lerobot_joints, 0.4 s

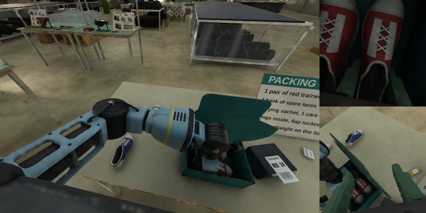R joints 78 66 -10 109 -74 90 -14, 468 -336 402, 44 62 -64, 81 -58 0, 60. L joints 98 -5 -96 87 -106 77 3, 384 -141 33, 0 -14 -99, -100 1 0, 37. Torso joints 433. Base. Camera 180 15 546, 70 13 -71, 18 -98 0
{"right_j1.pos": 77.8, "right_j2.pos": 65.6, "right_j3.pos": -10.0, "right_j4.pos": 109.1, "right_j5.pos": -73.8, "right_j6.pos": 90.3, "right_j7.pos": -13.7, "right_grip.pos": 55, "left_j1.pos": 98.1, "left_j2.pos": -4.7, "left_j3.pos": -95.9, "left_j4.pos": 86.8, "left_j5.pos": -105.5, "left_j6.pos": 76.6, "left_j7.pos": 2.5, "left_grip.pos": 33, "t1.pos": 432.7, "forward.pos": 0.0, "left.pos": 0.0, "turn_left.pos": 0.0}

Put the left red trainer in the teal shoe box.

{"right_j1.pos": 77.8, "right_j2.pos": 65.6, "right_j3.pos": -10.0, "right_j4.pos": 109.1, "right_j5.pos": -73.8, "right_j6.pos": 90.3, "right_j7.pos": -13.7, "right_grip.pos": 55, "left_j1.pos": 98.1, "left_j2.pos": -4.7, "left_j3.pos": -95.9, "left_j4.pos": 86.8, "left_j5.pos": -105.6, "left_j6.pos": 76.6, "left_j7.pos": 3.1, "left_grip.pos": 45, "t1.pos": 432.7, "forward.pos": -0.1, "left.pos": -0.1, "turn_left.pos": 0.0}
